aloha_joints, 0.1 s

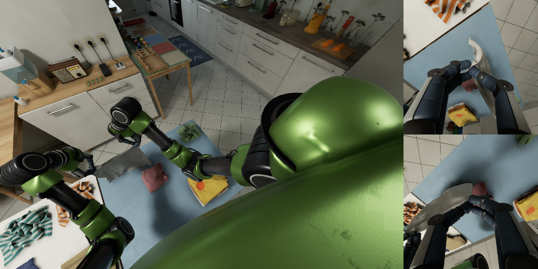R joints -27 26 111 20 -101 158, 526 50 1079, 0 0 -100, -51 -86 0, 0, tips 0 -5 142, 12 5 144, -12 8 145. L joints 11 16 122 29 -105 150, 530 258 1053, 0 0 -100, 82 -57 0, 0, tips 0 5 143, 12 -8 146, -12 -4 144. Torso joints 658. Base. Camera 90 -38 1649, 43 -31 -85, -58 -82 0
[0.196, 0.278, 2.126, 0.503, -1.841, 2.617, 0.00, 0.000, 0.005, 0.143, 0.012, -0.008, 0.146, -0.012, -0.004, 0.144, -0.476, 0.451, 1.941, 0.351, -1.763, 2.764, 0.00, 0.000, -0.005, 0.142, 0.012, 0.005, 0.144, -0.012, 0.008, 0.145, 0.658, 0.000, 0.000, 0.000]

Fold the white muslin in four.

[0.194, 0.257, 2.085, 0.493, -1.786, 2.586, 0.00, 0.000, 0.000, 0.141, 0.012, -0.002, 0.143, -0.012, -0.002, 0.143, -0.466, 0.436, 1.908, 0.356, -1.721, 2.737, 0.00, 0.000, -0.001, 0.140, 0.012, 0.004, 0.144, -0.012, 0.003, 0.143, 0.658, 0.000, 0.000, 0.000]
